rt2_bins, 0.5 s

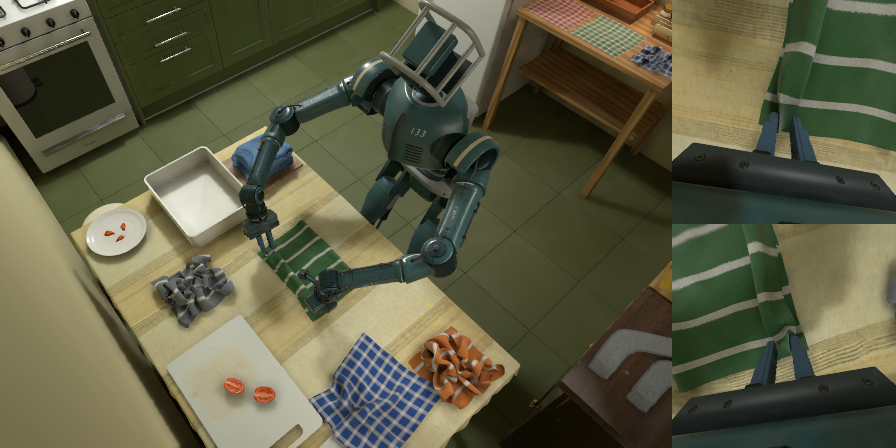R 582 -104 789, 7 35 -94, 100 -2 7, 20. L 578 178 785, 7 -18 -98, -100 -2 -7, 18. Base. Camera 952 732 2180, -36 -45 -82, -79 61 1

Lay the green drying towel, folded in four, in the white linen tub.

0 132 127 141 128 128 128 185 132 131 141 128 128 128 184 128 128 128
